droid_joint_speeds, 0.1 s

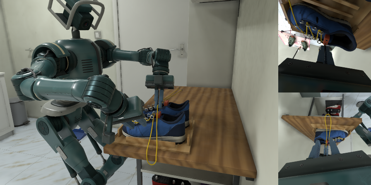R joints 80 58 -72 52 -52 93 70, 543 -387 171, 10 74 -67, -94 -14 -30, 30. L joints 87 -6 -79 56 -89 71 158, 536 -167 157, 7 -46 -88, 99 15 0, 4. Torso joints 304. Base. Camera 795 -931 435, -39 88 -27, 92 40 -3

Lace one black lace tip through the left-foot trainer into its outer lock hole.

[0.00, 0.00, 0.00, -0.01, 0.00, 0.00, 0.00, 0.73, -0.02, -0.03, -0.01, -0.05, -0.01, -0.02, -0.02, 1.00, 0.000, 0.000, 0.000, 0.00]
